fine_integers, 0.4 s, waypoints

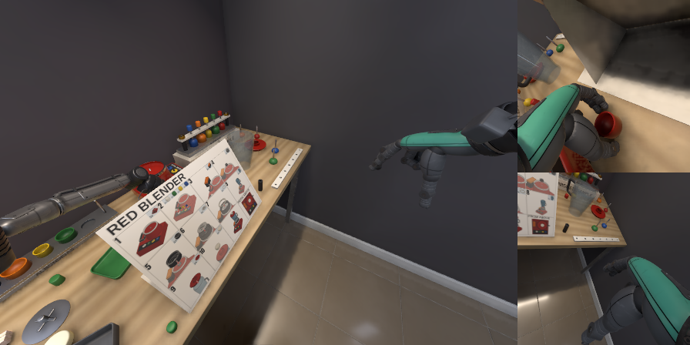R 380 -293 330, 0 0 -100, 97 26 0, 96, tips 15 -12 123, 23 106 124, 6 106 125, -10 40 66, -21 39 60. L 563 293 22, 1 -1 -100, -49 87 -1, 56, tips 15 -11 125, 23 -82 125, 6 -82 125, -10 -40 66, -21 -39 60. Base. Head 0 36. Camera 110 0 573, 78 0 -63, 0 -100 0
38007,-29255,33031,-19114,-24861,13,9600,1506,-1227,12299,2327,10554,12429,615,10630,12534,-974,3976,6627,-2148,3892,5993,56350,29253,2234,-7900,30362,-170,5562,1487,-1121,12462,2348,-8169,12520,638,-8197,12543,-991,-3979,6561,-2144,-3891,5973,0,0,0,1,6289

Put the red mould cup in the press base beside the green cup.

38005,-29275,33028,-19114,-24860,14,9600,1492,-1200,12307,2312,10562,12425,593,10631,12533,-979,3979,6609,-2131,3894,5989,56320,29246,2225,-7910,30350,-165,3319,1490,-2376,12464,2347,-6914,12521,637,-6938,12544,-990,-3979,6516,-2062,-3896,5955,-3,-10,3,-26,6261
